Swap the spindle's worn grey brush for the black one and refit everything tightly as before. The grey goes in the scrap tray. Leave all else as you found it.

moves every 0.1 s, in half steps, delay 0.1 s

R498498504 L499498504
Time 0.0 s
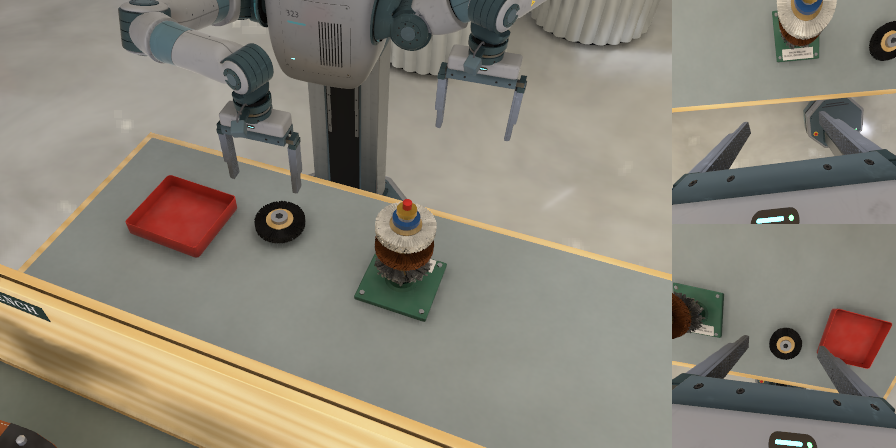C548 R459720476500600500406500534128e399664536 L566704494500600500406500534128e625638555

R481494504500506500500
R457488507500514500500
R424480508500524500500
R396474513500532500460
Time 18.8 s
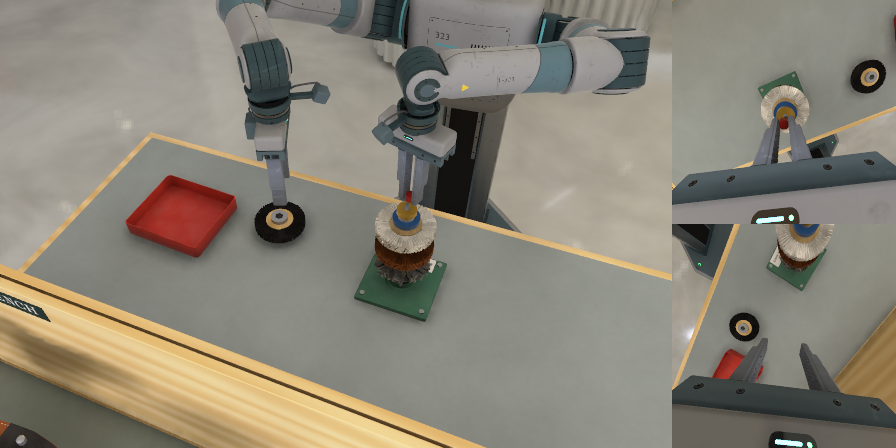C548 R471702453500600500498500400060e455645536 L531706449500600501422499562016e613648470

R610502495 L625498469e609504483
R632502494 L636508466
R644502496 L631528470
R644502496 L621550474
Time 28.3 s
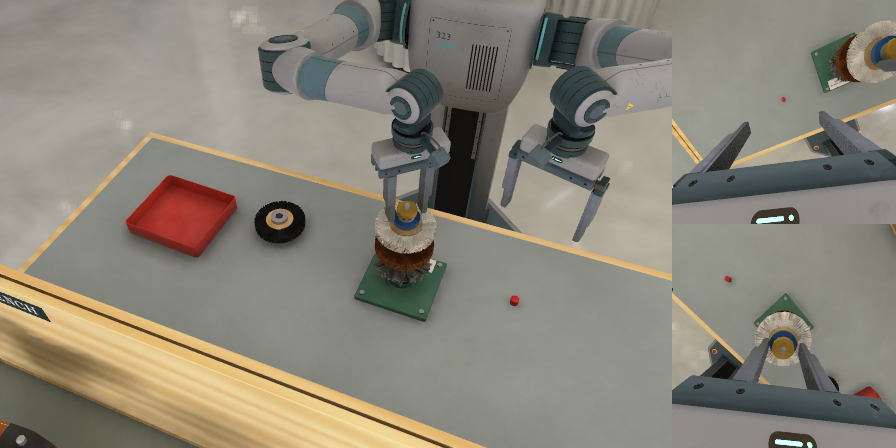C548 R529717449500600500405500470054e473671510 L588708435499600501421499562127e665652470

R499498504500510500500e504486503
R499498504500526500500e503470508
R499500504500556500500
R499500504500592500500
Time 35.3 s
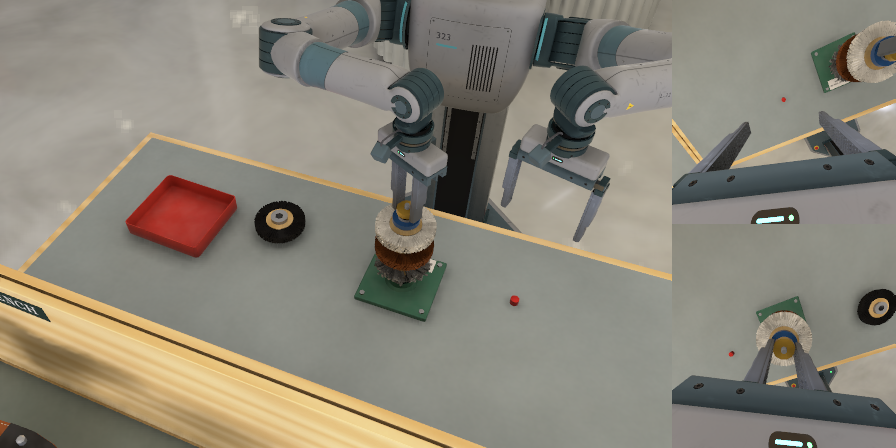C548 R529717450500600500430500571036e473663513 L588708435499600501421499562127e665652470

R497496504500356500500
R499496504500356500500
R499496504500372500500
R499496504500414500500
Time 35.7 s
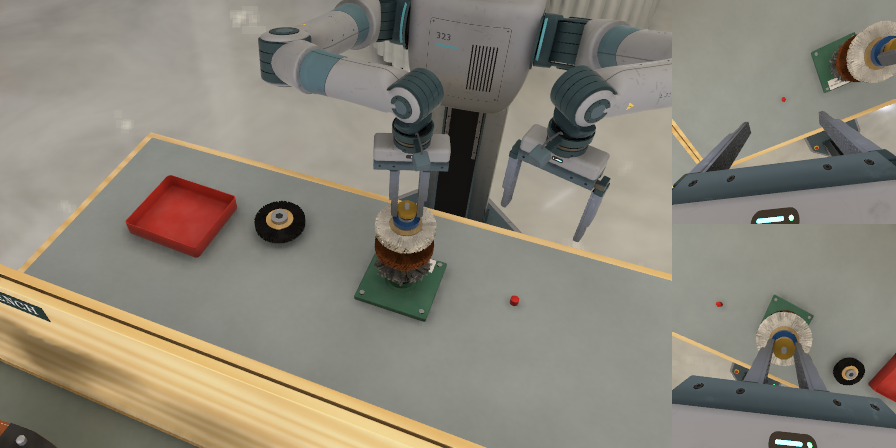C548 R529717450500600500400500498036e473667511 L588708435499600501421499562127e665652470

hold
hold
hold
hold
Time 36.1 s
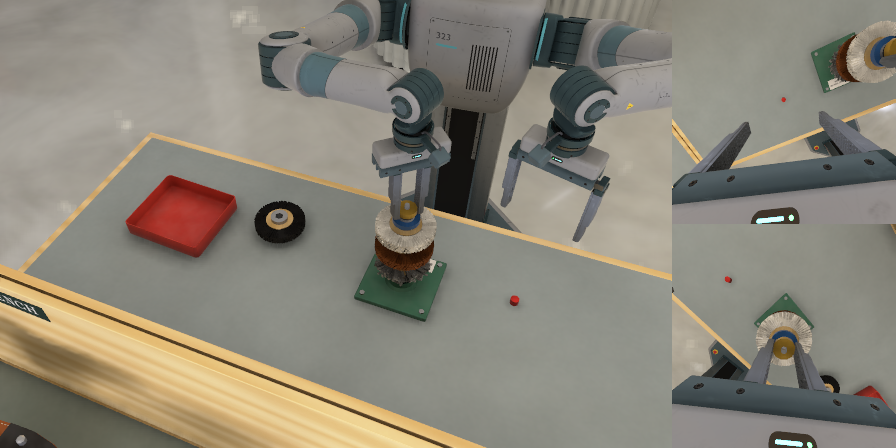C548 R529717450500600500404500471036e473669511 L588708435499600501421499562127e665652470

R499496504500500500518
hold
hold
R498498502
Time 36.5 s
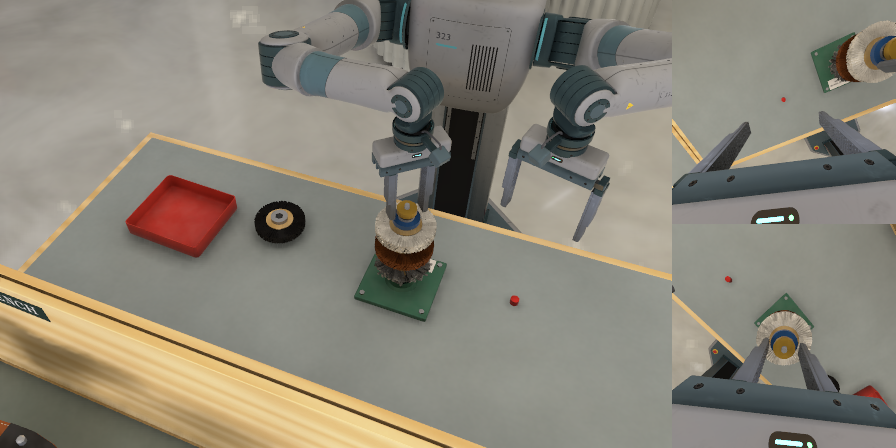C548 R529716450500600500404500471054e473669511 L588708435499600501421499562127e665652470

hold
R498500502500512500500e504494499
R499500504500530500500
R499500504500566500500
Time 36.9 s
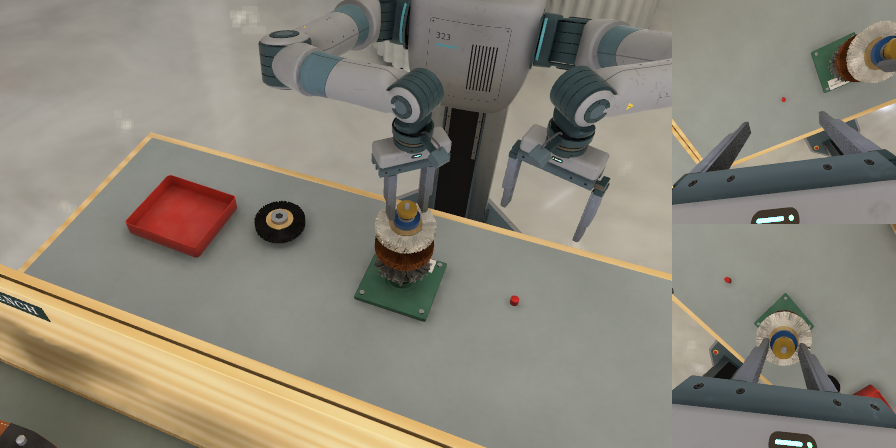C548 R529717450500600500404500473054e473669511 L588708435499600501421499562127e665652470

R499498504500602500500
R500498502500628500500
R500498502500640500500
R500498502500644500500
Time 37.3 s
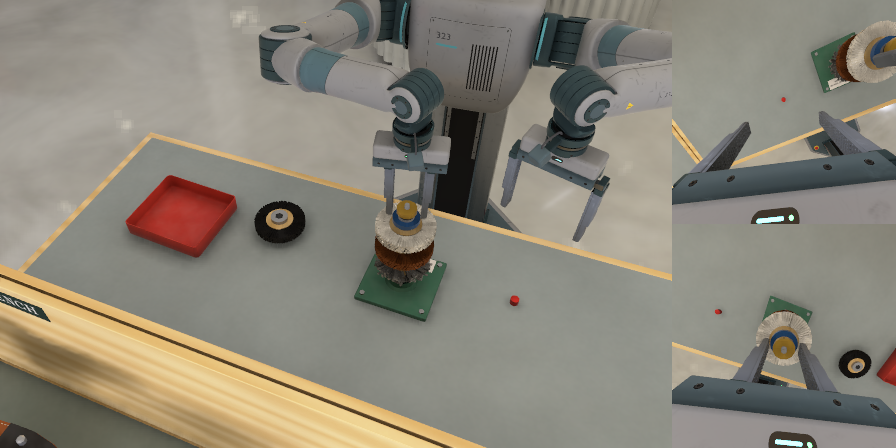C548 R529717450500600500404500529054e473666511 L588708435499600501421499562127e665652470

R497498504500644500500e503478506
R497498504500644500500
R497498504500644500500
R500498502500644500500
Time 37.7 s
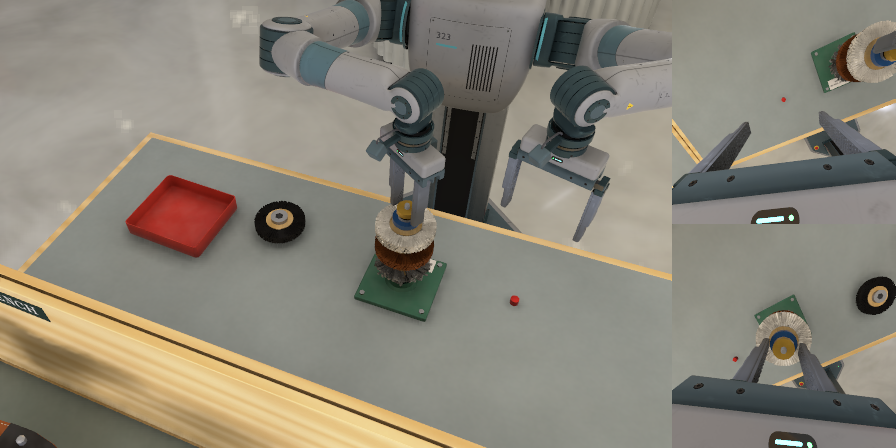C548 R529717450500600500456500590054e473663513 L588708435499600501421499562127e665652470

R500498502500644500500
R500498502500644500500e509472507
R499496504500644500500
R499496504500644500500
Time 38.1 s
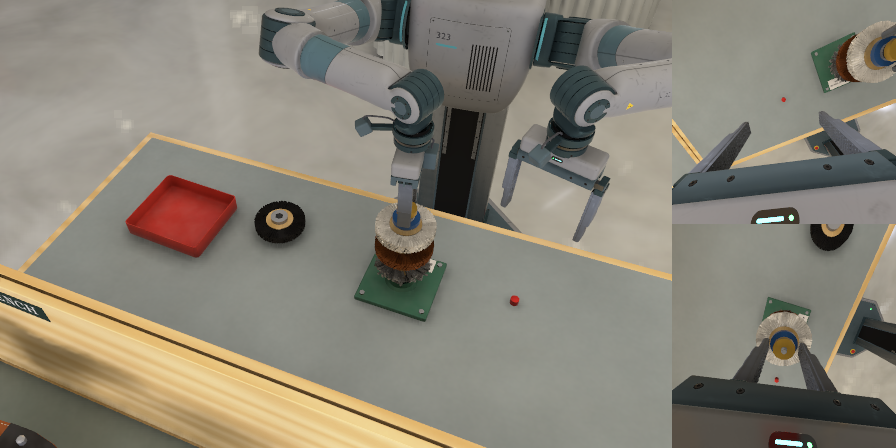C548 R529717450500600500536500593054e474659514 L588708435499600501421499562127e665652470

R499498504500644500500
R500498502500644500500
R498498502500644502500
R498498502500644502500
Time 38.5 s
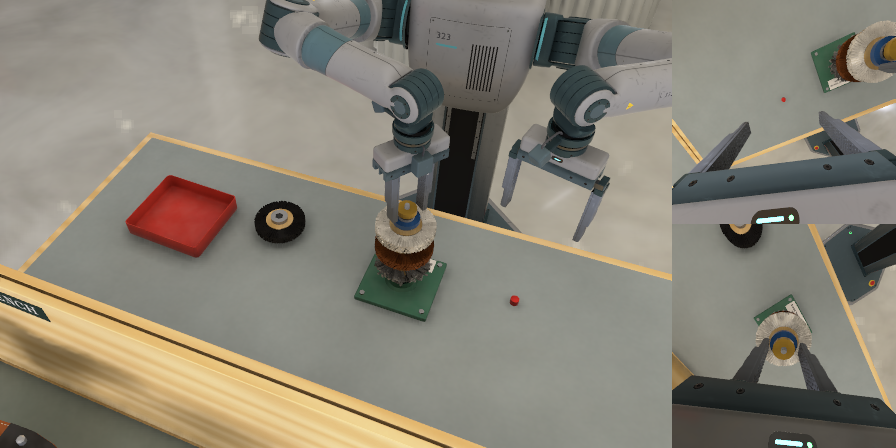C548 R529717450500600500593500537054e475654516 L588708435499600501421499562127e665652470

R499498504500644502500e517468508
R499496504498644500500
R499498504498644500500
R498498502500644500500
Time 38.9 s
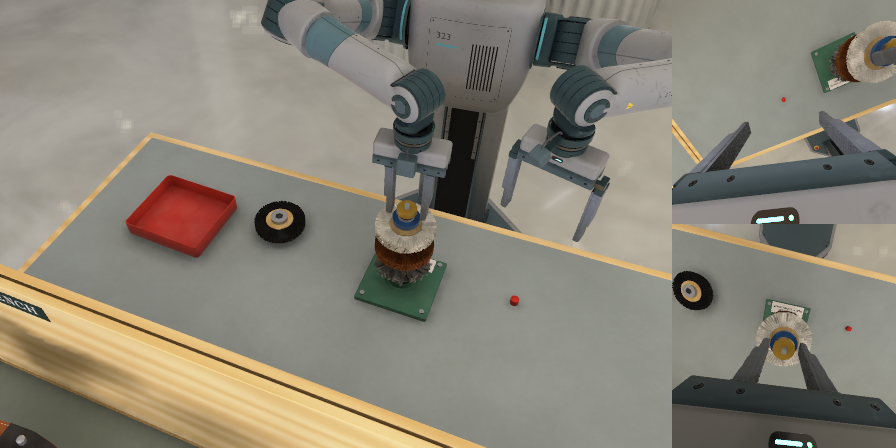C548 R529717450500600500590500457054e477648517 L588708435499600501421499562127e665652470

R498498502500644500500e525466509
R500498502500644500500
R499496504500644500500
R499498504500644500500
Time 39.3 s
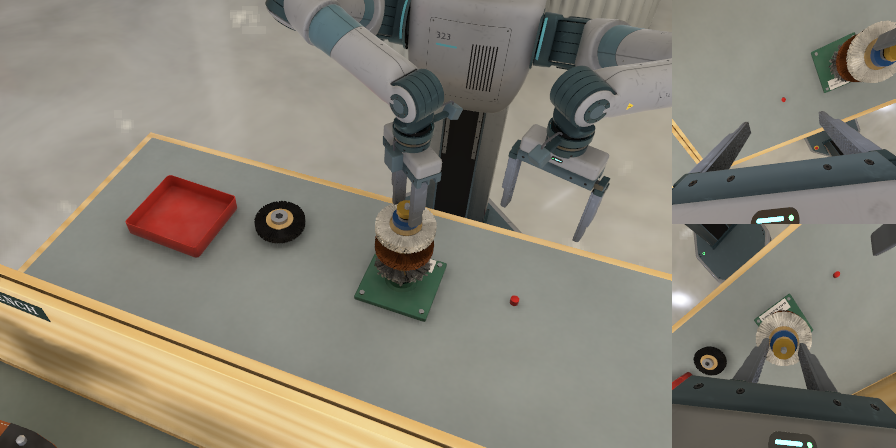C548 R529717450500600500530500405054e481642520 L588708435499600501421499562127e665652470

R497496504500642500500
R498498502500608500500
R500498502500564500500
hold
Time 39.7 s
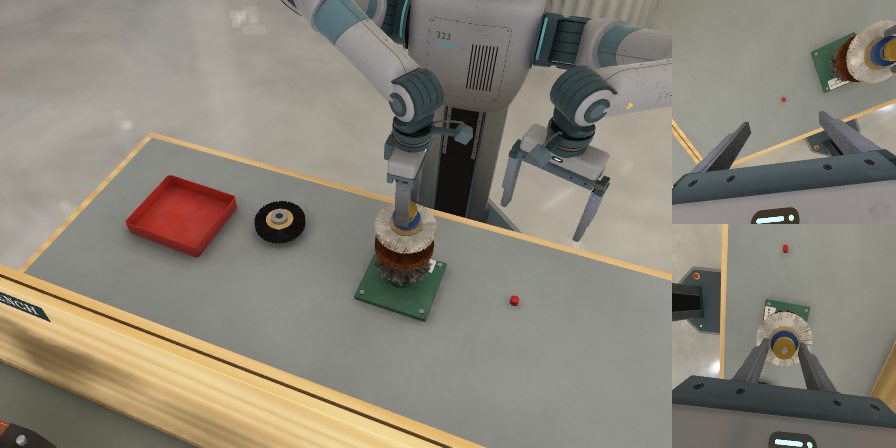C548 R529717450500600500459500409054e485636522 L588708435499600501421499562127e665652470

hold
R497498504
hold
hold
R499498504500500500460
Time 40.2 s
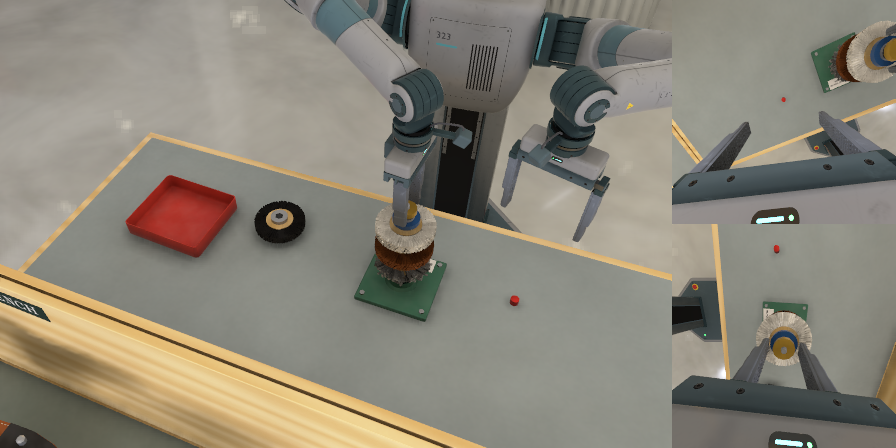C548 R529717450500600500453500412054e486635522 L588708435499600501421499562127e665652470

R499498504500500500460
R499498504500500500460
R499498504500498500490
R499498504500498500490
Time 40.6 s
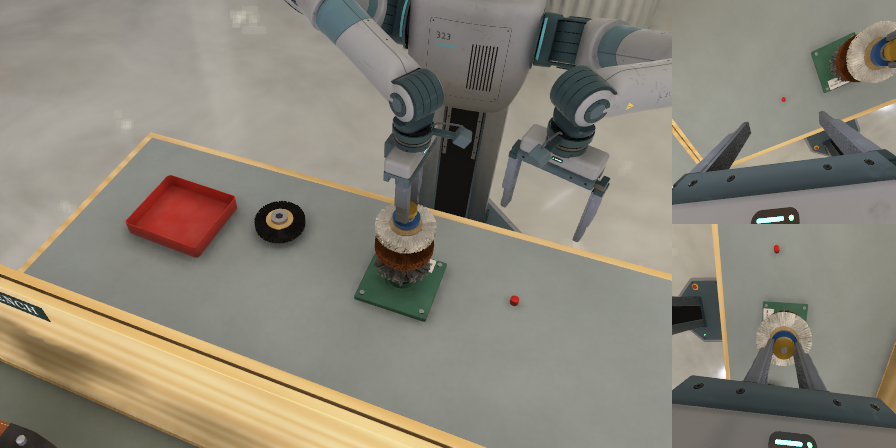C548 R529717450500600500453500412036e486635522 L588708435499600501421499562127e665652470

R499496504500486500490
R499494504500470500500
R499494504500434500500
R499494504500398500500
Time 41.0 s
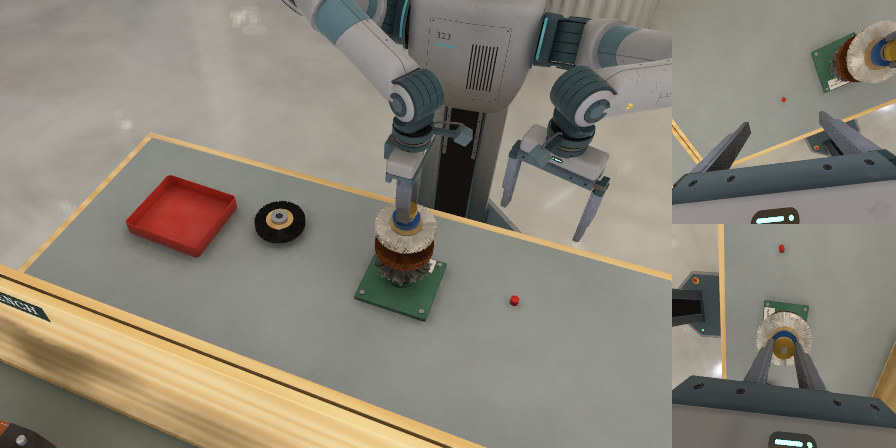C548 R529717450500600500462500407036e485636522 L588708435499600501421499562127e665652470

R499494504500372500500
R499494504500360500500e478540483
R499494504500356500500
R499494504500356500500
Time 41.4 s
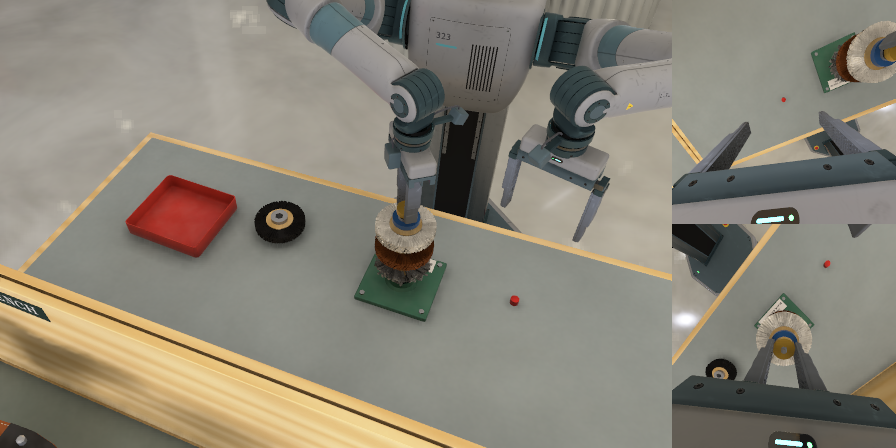C548 R529717450500600500531500405036e481641520 L588708435499600501421499562127e665652470

R499494504500356500500
R499494504500356500500
R499494504500356498500e488538484
R499494504500356498500
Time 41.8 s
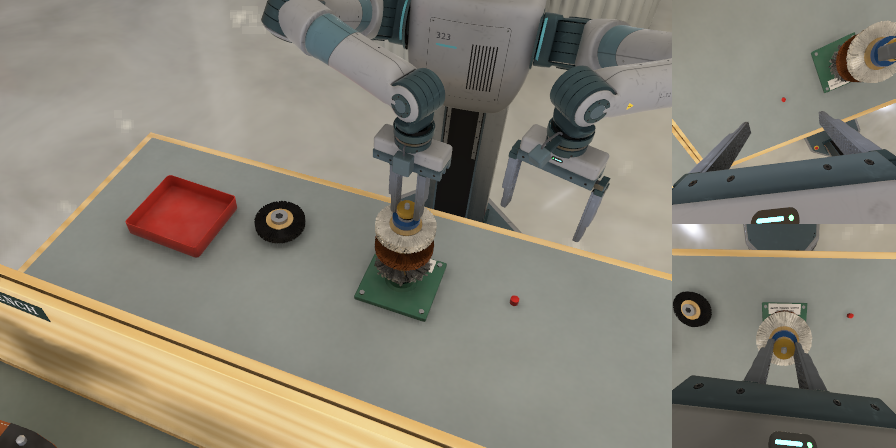C548 R529717450500600500591500458036e478647518 L588708435499600501421499562127e665652470

R499494504500356498500
R499494504500356498500
R499494504500356498500
R499496504500356498500
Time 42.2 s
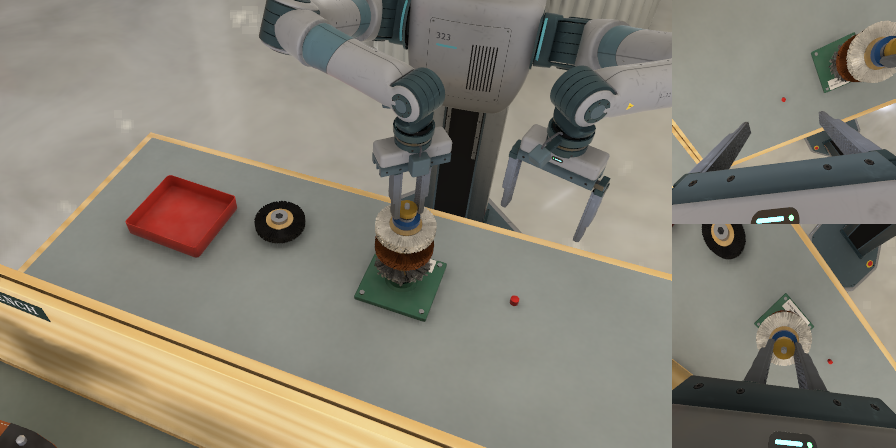C548 R529716450500600500592500538036e476653516 L588708435499600501421499562127e665652470

R499496504500356500500e498530486
R499496504500356500500
R499496504500356500500
R499496504502354500500
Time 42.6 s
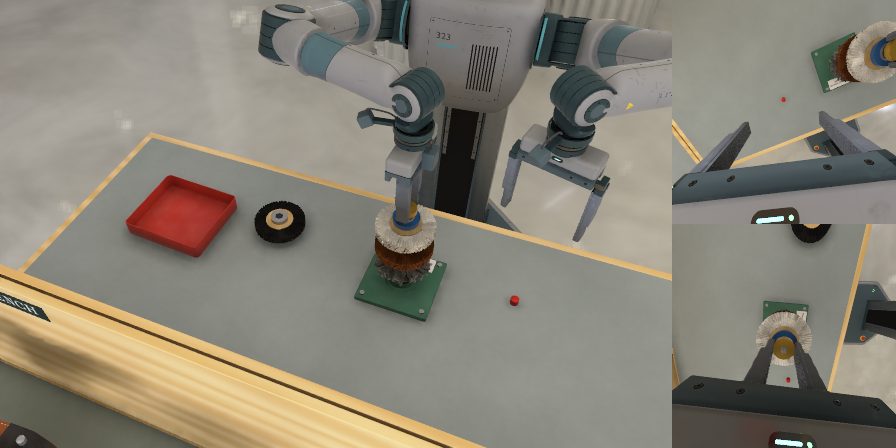C548 R529716450500600500535501594036e474657514 L588708435499600501421499562127e665652470

R499496504502354500500
R499496504500356500500
R499496504500356500500e501524490
R497496504500356500500
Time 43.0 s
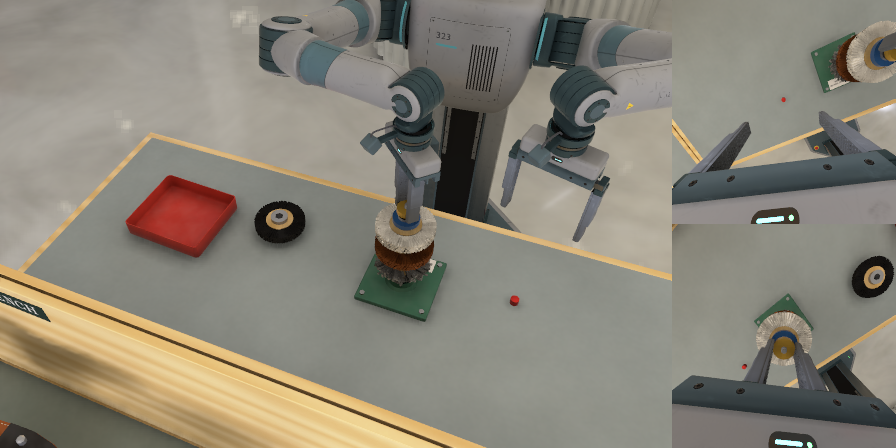C548 R529716450500600500455500589036e473662513 L588708435499600501421499562127e665652470

R497496504500356500500
R497496504500356500500
R499496504500356500500
R499496504500358500500
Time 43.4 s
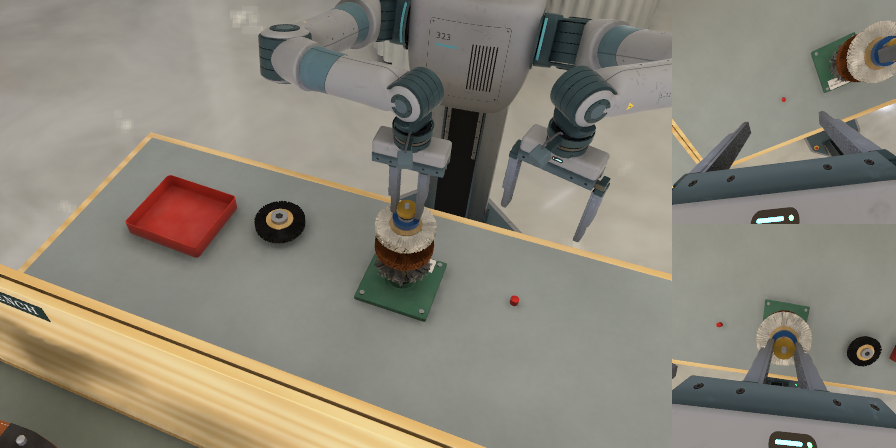C548 R529716450500600500404500528036e473666512 L588708435499600501421499562127e665652470

R499496504500392500500
R499496504500436500500
hold
hold
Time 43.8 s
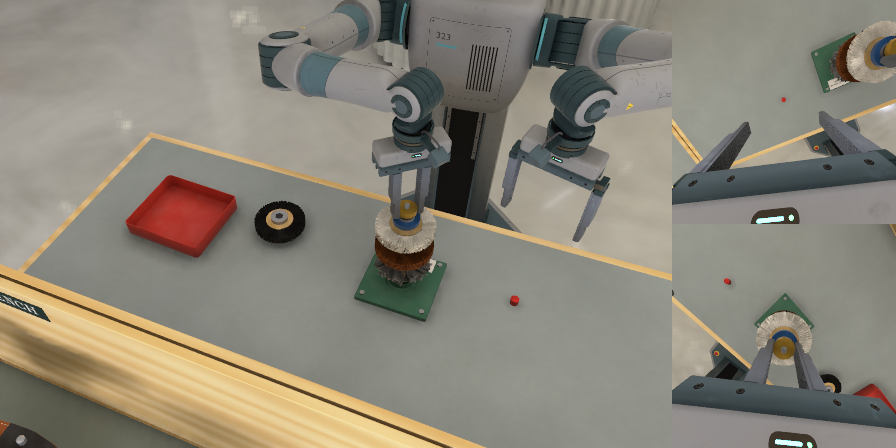C548 R529716450500600500404500472036e473669511 L588708435499600501421499562127e665652470

hold
hold
R499496504500500500518
hold
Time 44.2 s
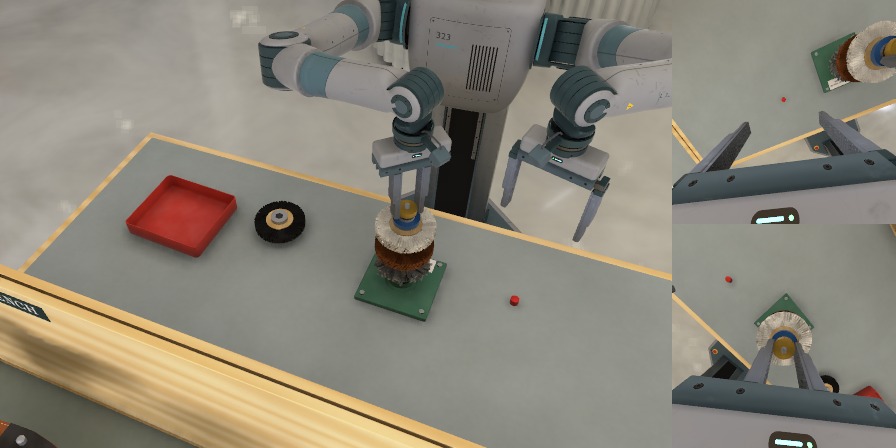C548 R529716450500600500405500470037e473669511 L588708435499600501421499562127e665652470

hold
hold
R498500502500506500500
R498500502500522500500
R498500502500548500500e504492501
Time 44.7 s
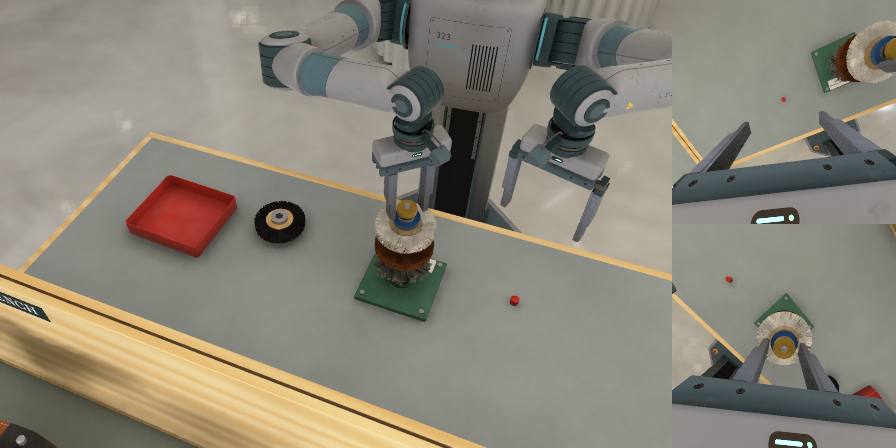C548 R529716450500600500404500471054e473669511 L588708435499600501421499562127e665652470

R499500504500584500500
R499498504500616500500
R499498504500634500500
R500498502500642500500
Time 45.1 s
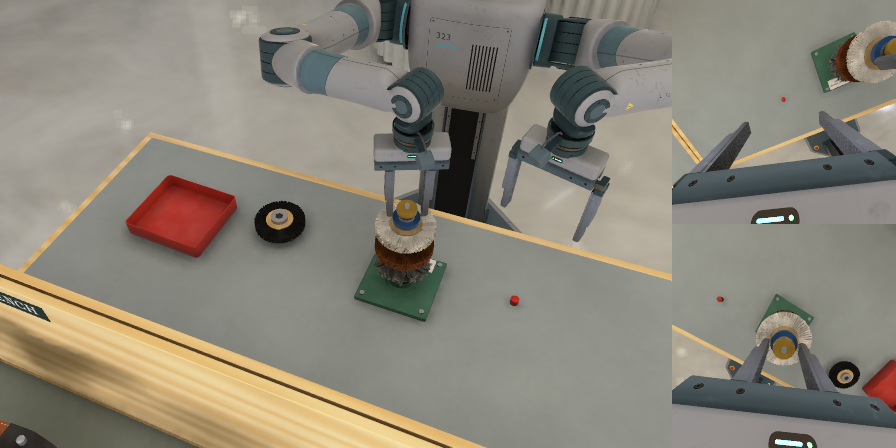C548 R529716450500600500400500510054e473667511 L588708435499600501421499562127e665652470

R498498502500644500500e505478505
R498498502500644500500
R497498504500644500500
R499498504500644500500
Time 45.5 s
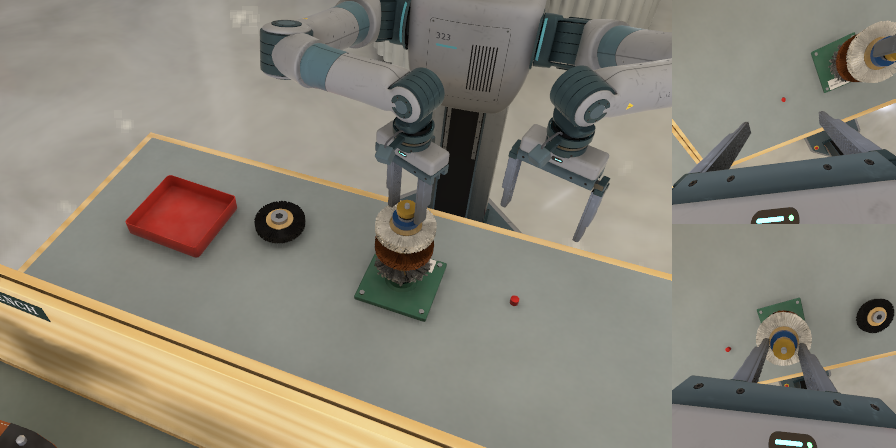C548 R529716449500600500439500579054e473663512 L588708435499600501421499562127e665652470

R499498504500644500500
R500498502500644500500
R500498502500644500500e507472509
R500496502500644500500
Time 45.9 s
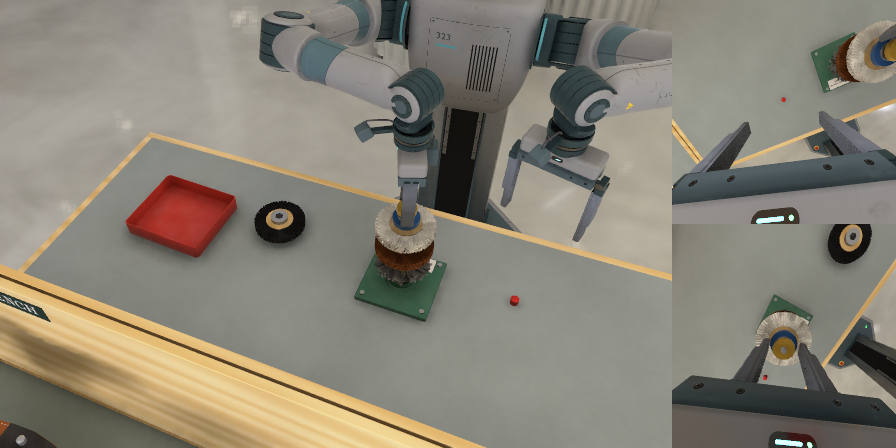C548 R529716450500600500516500599054e474660513 L588708435499600501421499562127e665652470

R499498504500644500500
R499498504500644500500
R497498504500644500500
R498498502500644502500
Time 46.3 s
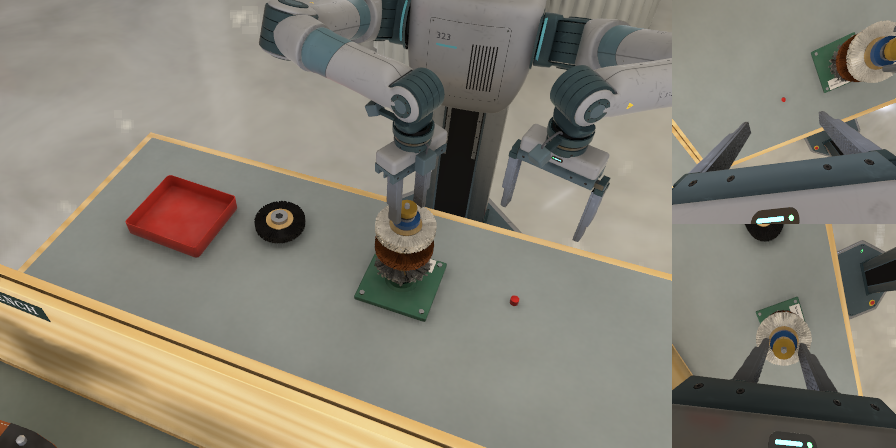C548 R529716450500600501583500555054e475655515 L588708435499600501421499562127e665652470

R497498504500644502500
R500498502500644502500e517468510
R499496504498646500500
R500498502498646500500
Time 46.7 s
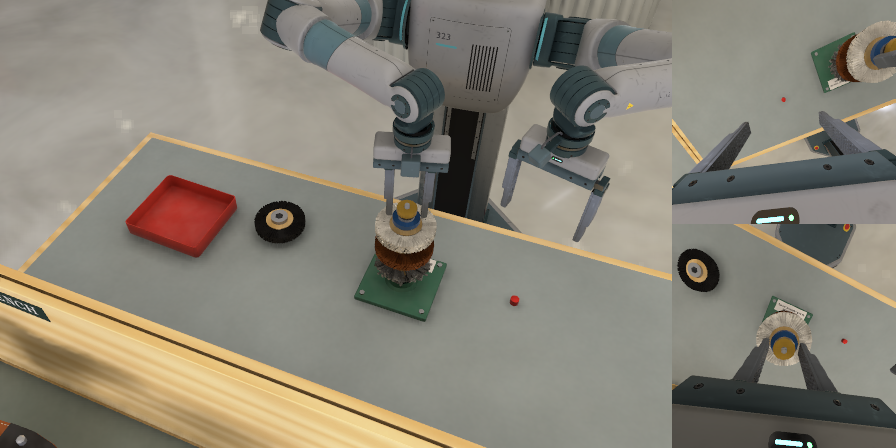C548 R529716450500600501597500477054e477650517 L588708435499600501421499562127e665652470

R499498504500644500500
R499498504500644500500
R500498502500644500500e529464510
R498496502500644500500
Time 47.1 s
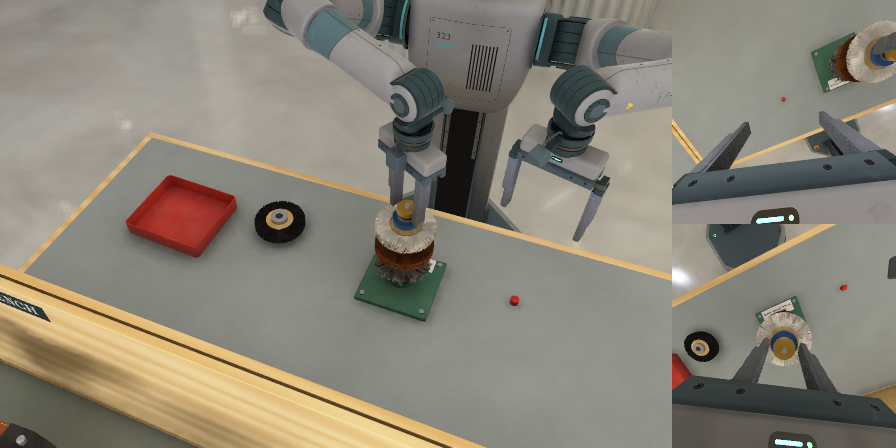C548 R529717450500600500549500413054e479644519 L588708435499600501421499562127e665652470

R498496502500644500500
R497496504500628500500
R499498504500584500500
R499500504500542500500
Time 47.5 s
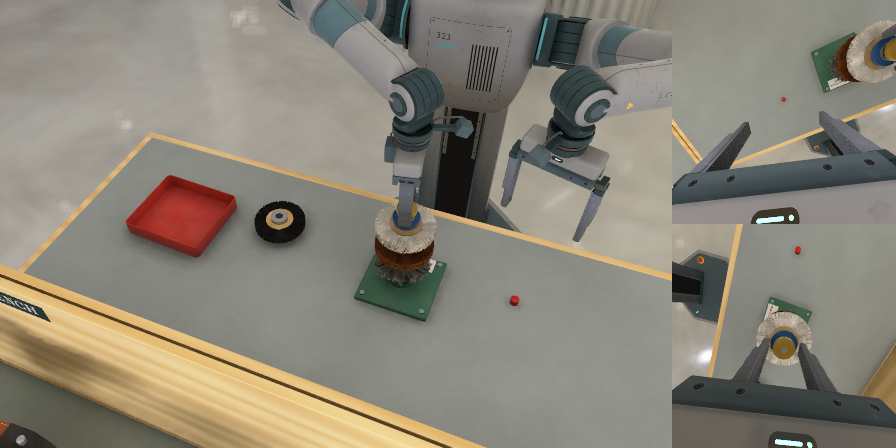C548 R529716450500600500470500404054e484637522 L588708435499600501421499562127e665652470

R498498502
hold
hold
R499498504500500500460
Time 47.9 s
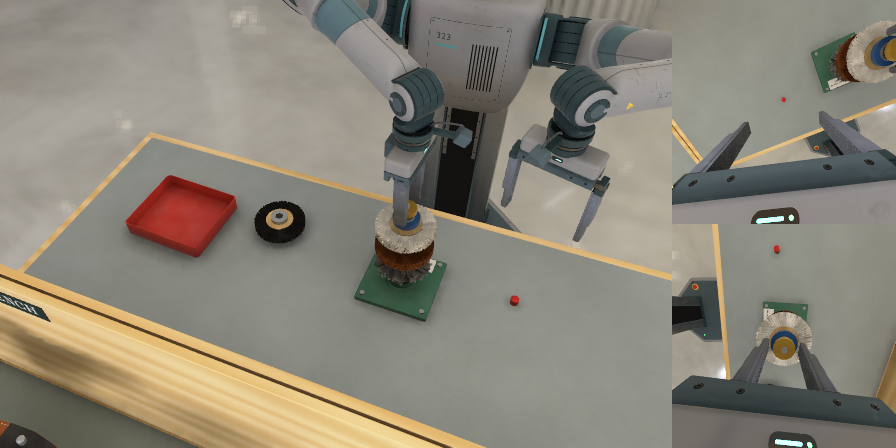C548 R529716450500600500453500412054e485636522 L588708435499600501421499562127e665652470

R499498504500500500460
R499498504500500500460
R499498504500500500490
R499498504500498500490
R499496504500486500490
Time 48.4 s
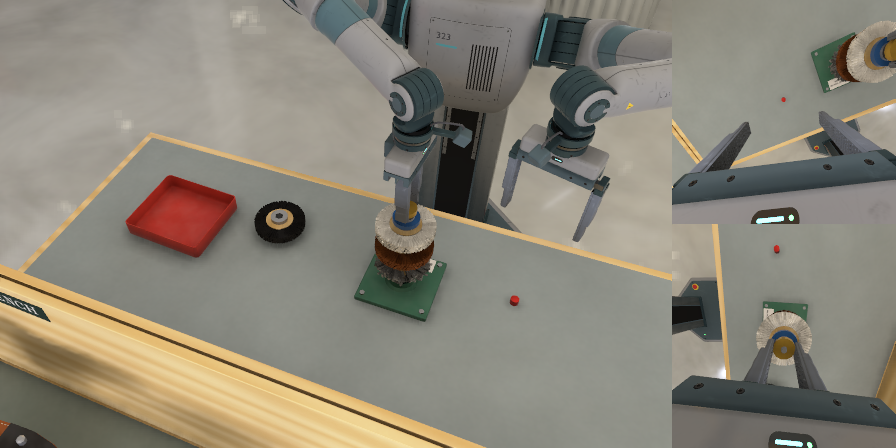C548 R529716450500600500453500412036e485636522 L588708435499600501421499562127e665652470

R499494504500468500500
R499494504500434500500
R499494504500398500500
R499494504500372500500
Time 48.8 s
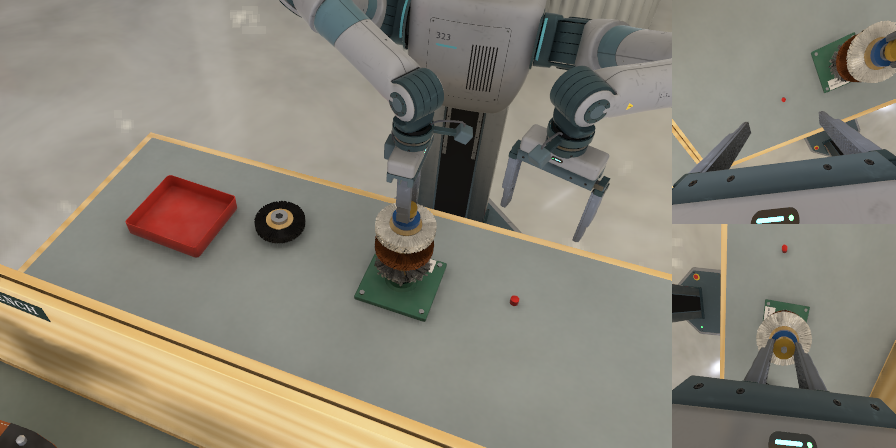C548 R529716450500600500467500405036e484637522 L588708435499600501421499562127e665652470

R499494504500360500500
R499494504500358500500
R499494504500356500500e482538483
R499494504500356498500
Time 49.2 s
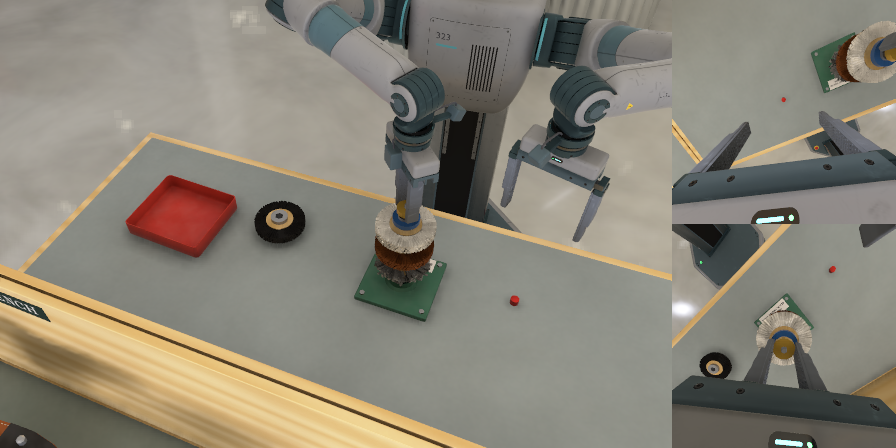C548 R529716450500600500541500409036e480643519 L588708435499600501421499562127e665652470

R499494504500356498500
R499494504500356498500
R499494504500356498500
R499494504500356498500e492536487
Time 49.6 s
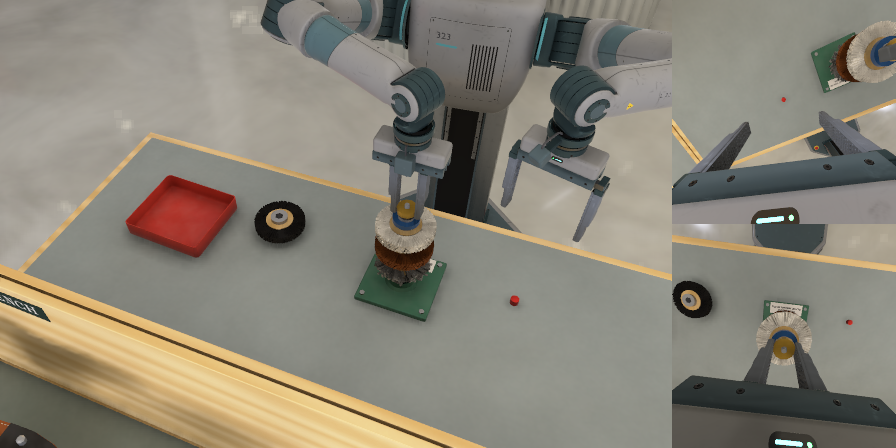C548 R529716450500600500595500468036e477649517 L588708435499600501421499562127e665652470

R499496504500356498500
R499496504500356498500
R499496504500356498500
R499496504500354500500
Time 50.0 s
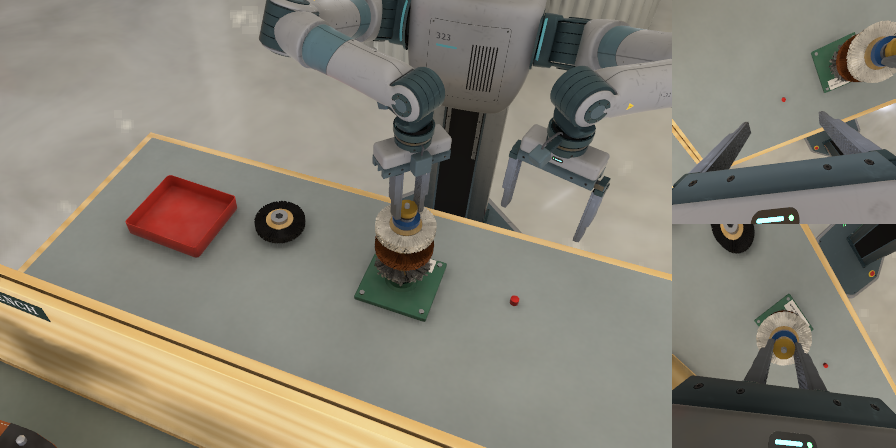C548 R529716450500600500588500547036e475654516 L588708435499600501421499562127e665652470

R499496504500354500500
R499496504500356500500e498528488
R497496504500356500500
R497496504500356500500
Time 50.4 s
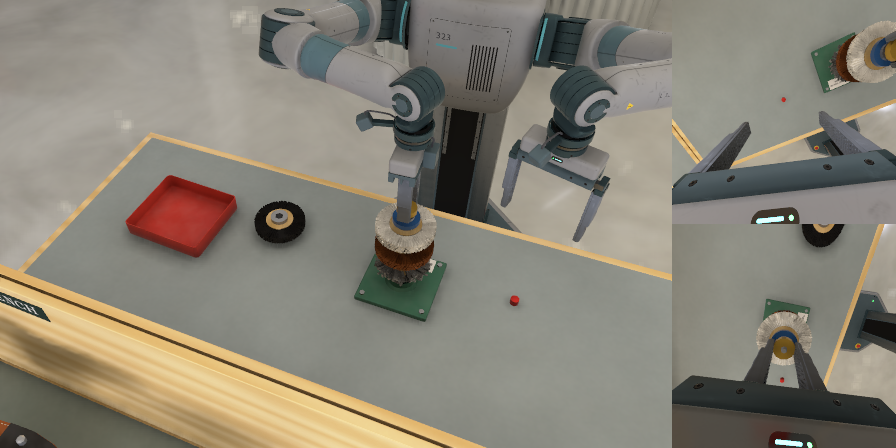C548 R529716450500600500525500597036e474660514 L588708435499600501421499562127e665652470

R497496504502356500500
R497496504502356500500
R497496504500356500500
R497496504500354500500e506520489
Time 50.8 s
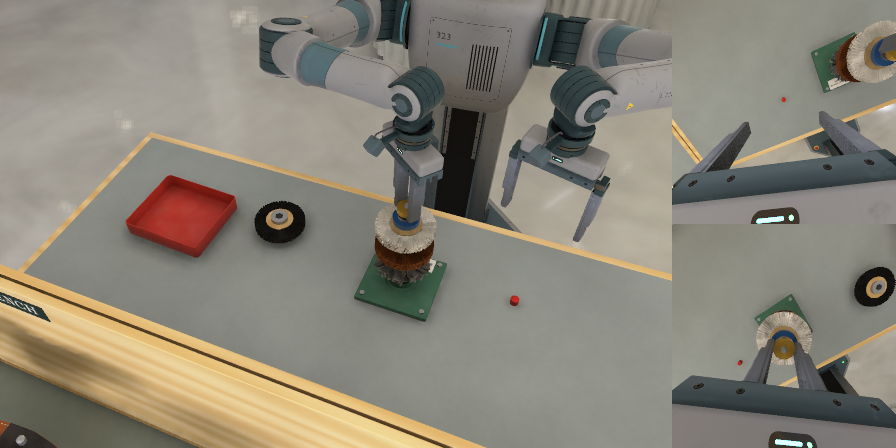C548 R529716450500600500446500584036e473664512 L588708435499600501421499562127e665652470

R497496504500356500500
R497496504500356500500
R499496504500358500500
R499496504500392500500
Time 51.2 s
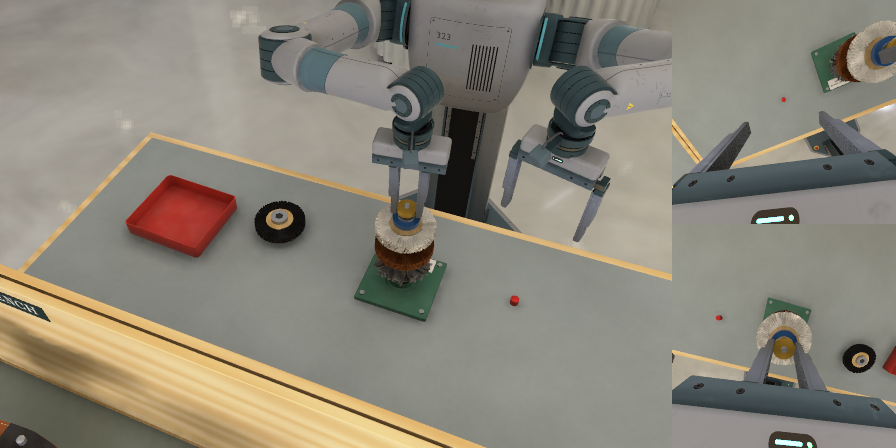C548 R529716450500600500402500518036e473667511 L588708435499600501421499562127e665652470

R499496504500436500500
hold
hold
hold
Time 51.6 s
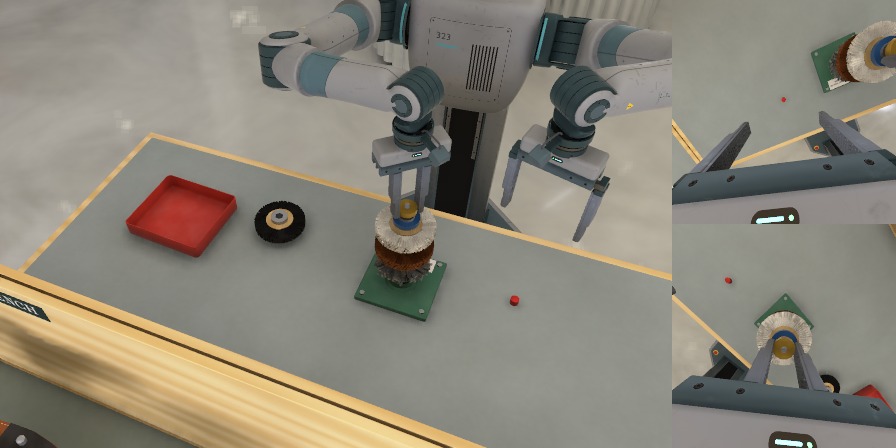C548 R529716450500600500404500471036e473669511 L588708435499600501421499562127e665652470

hold
R499496504500500500518
hold
hold
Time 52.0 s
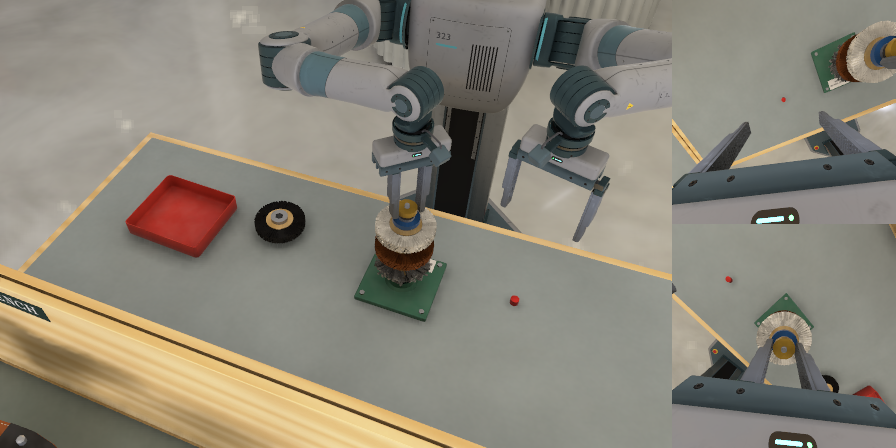C548 R529716450500600500405500470054e473669511 L588708435499600501421499562127e665652470

R498500502
R498500502500506500500
R498500502500522500500
R499500504500546500500e503480505
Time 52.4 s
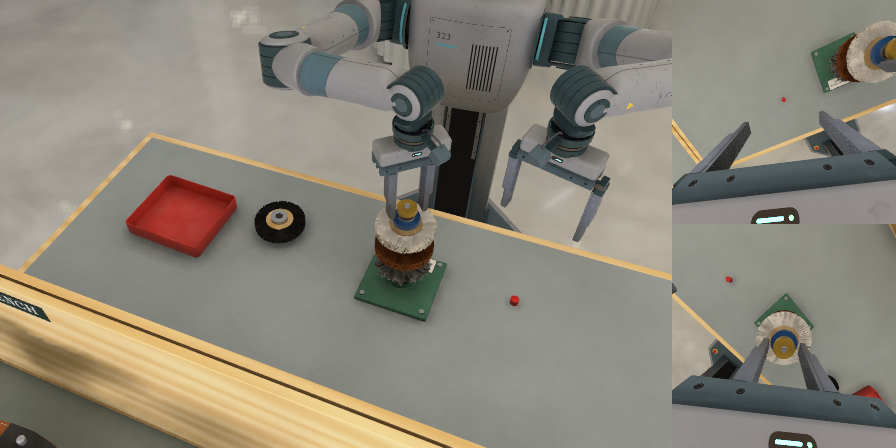C548 R529716450500600500404500471054e473669510 L588708435499600501421499562127e665652470

R499500504500580500500e505462511
R499498504500608500500
R500498502500624500500
R500498502500630500500
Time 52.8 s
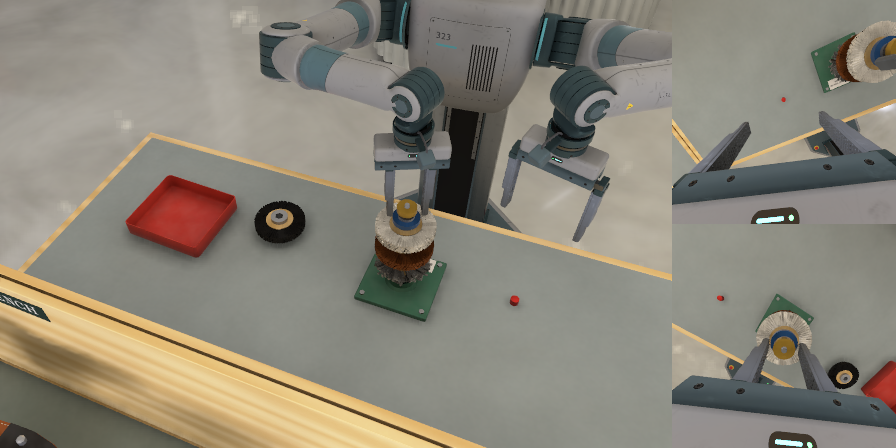C548 R529716450500600500400500508054e473664512 L588708435499600501421499562127e665652470

R498498502500632500500e505478505
R497498504500632500500
R499498504500632500500
R499498504500632500500
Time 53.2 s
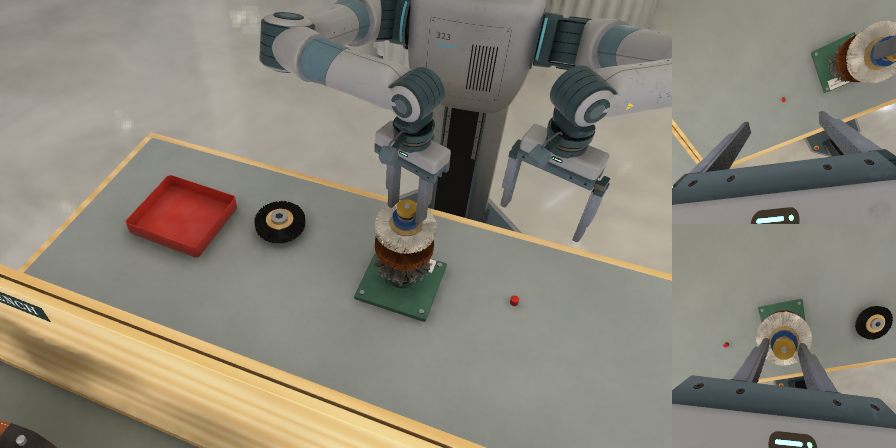C548 R529716450500600500432500573054e474660513 L588708435499600501421499562127e665652470

R500496502500632500500
R498498502500632500500e509474507
R500498502500632500500
R499498504498632500500
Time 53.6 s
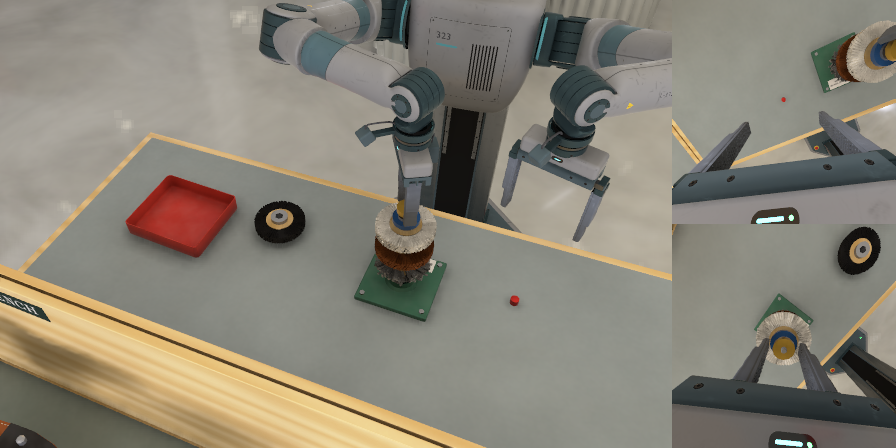C548 R529716450500600501501499600054e475656515 L588708435499600501421499562127e665652470

R499498504500634500500
R497498504500634500500
R498498502500632500500
R498498502500632500500
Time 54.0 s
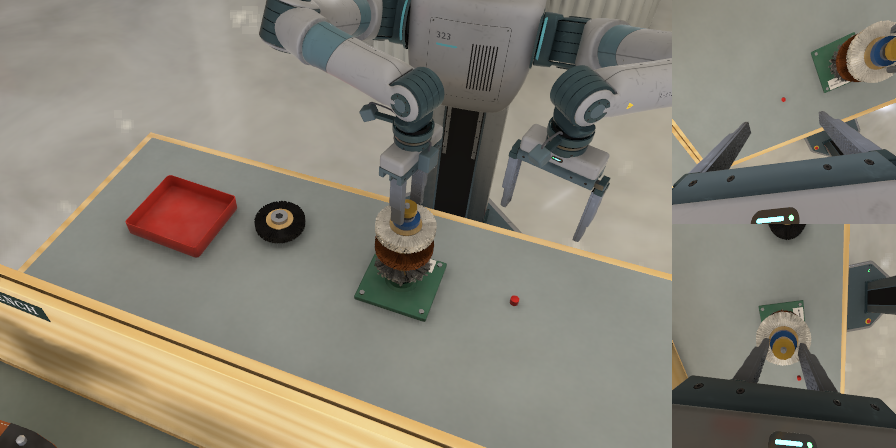C548 R529716450500600500569500572054e476652516 L588708435499600501421499562127e665652470

R499498504500632500500
R499496504500632500500
R499496504500632502500
R500498502500616502500
